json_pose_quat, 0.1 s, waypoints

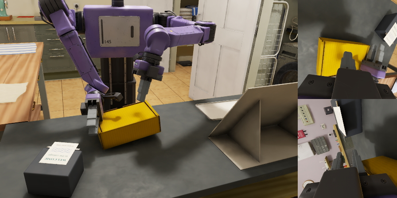R 657 -142 96, 96 -9 -28, -27 9 -96, 26. L 603 27 170, 27 -29 -92, 16 -93 34, 0. Base. Camera 1360 -110 521, -89 19 -42, 20 98 3
{"right": {"position": [0.657, -0.142, 0.096], "rotation": [0.419, -0.518, 0.607, -0.433], "gripper": 0.026}, "left": {"position": [0.603, 0.027, 0.170], "rotation": [0.163, 0.974, 0.101, 0.121], "gripper": 0.000}, "base": [0.000, 0.000, 0.000]}

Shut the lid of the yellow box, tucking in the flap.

{"right": {"position": [0.662, -0.141, 0.087], "rotation": [0.423, -0.513, 0.598, -0.448]}, "left": {"position": [0.607, 0.027, 0.168], "rotation": [0.162, 0.974, 0.101, 0.119]}}
